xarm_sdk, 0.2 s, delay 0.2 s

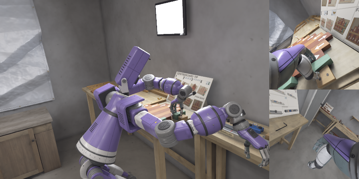R 330 -744 126, 0 0 -100, 10 -99 0, 46, tips 15 16 125, 20 77 125, 4 77 125, -13 78 122. L 507 -44 61, 1 0 -100, 2 -100 0, 50, tips 15 -16 124, 21 -81 126, 4 -81 125, -12 -78 122. Base. Camera -437 -1193 703, 45 85 -28, 87 -49 -10
right.set_servo_cartesian([330.1, -743.7, 126.3, -179.9, -0.2, 6.0])
right.set_gripper_position(407)
right.move_thumb(15.2, 16.1, 124.8)
right.move_index(20.5, 77.1, 125.0)
right.move_middle(3.8, 77.1, 125.4)
right.move_ring(-12.8, 77.7, 121.6)
left.set_servo_cartesian([506.7, -43.7, 60.5, 179.9, -0.4, 0.9])
left.set_gripper_position(438)
left.move_thumb(14.6, -16.1, 124.1)
left.move_index(21.5, -80.7, 125.6)
left.move_middle(4.4, -80.6, 125.1)
left.move_ring(-12.2, -78.0, 121.6)
base.move(0.0, 0.0, 0.0)

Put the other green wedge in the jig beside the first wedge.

right.set_servo_cartesian([330.3, -743.6, 126.3, -179.9, -0.2, 6.0])
right.set_gripper_position(405)
right.move_thumb(15.2, 15.5, 124.8)
right.move_index(20.4, 77.5, 124.9)
right.move_middle(3.8, 77.0, 125.5)
right.move_ring(-12.8, 77.0, 121.6)
left.set_servo_cartesian([506.3, -43.2, 97.2, 179.8, -0.4, 0.9])
left.set_gripper_position(417)
left.move_thumb(14.8, -15.5, 124.1)
left.move_index(21.4, -77.9, 125.7)
left.move_middle(4.3, -78.1, 125.8)
base.move(0.1, 0.1, 0.0)
